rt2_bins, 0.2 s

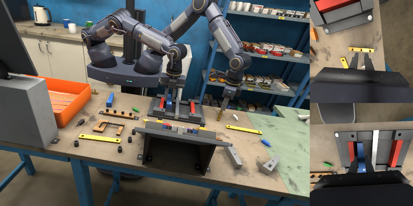R 390 314 68, 0 0 -100, -6 100 0, 20. L 371 580 59, 0 0 -100, -94 34 0, 18. Base. Camera 1128 301 487, -85 -6 -52, -13 99 10

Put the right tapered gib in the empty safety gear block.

0 127 128 124 128 128 128 255 128 128 128 128 128 128 213 128 128 128
